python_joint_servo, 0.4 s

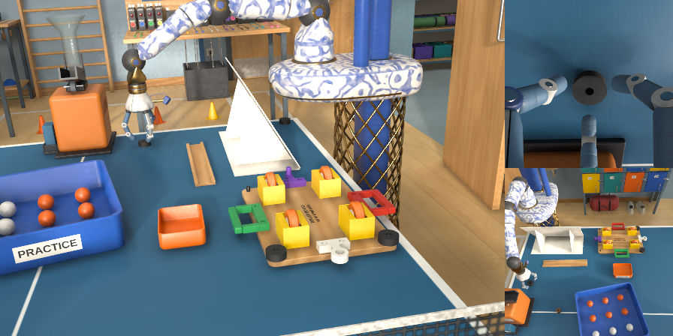R joints -6 77 11 46 -13 58 -43, 679 105 36, 0 -1 -100, 52 85 -1, 54, tips 0 -35 147, 30 18 147, -30 17 147. Torso joints 592. Base. Camera 547 1804 566, -13 -92 -37, -99 15 -5
arm.servo_j([-0.100, 1.352, 0.185, 0.799, -0.223, 1.006, -0.758])
arm.gripper.move(0.054)
arm.move_thumb(0.000, -0.035, 0.147)
arm.move_index(0.030, 0.018, 0.147)
arm.move_middle(-0.030, 0.017, 0.147)
torso.move(0.592)
base.move(0.000, 0.000, 0.000)

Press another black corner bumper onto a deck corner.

arm.servo_j([-0.108, 1.392, 0.183, 0.763, -0.223, 1.000, -0.755])
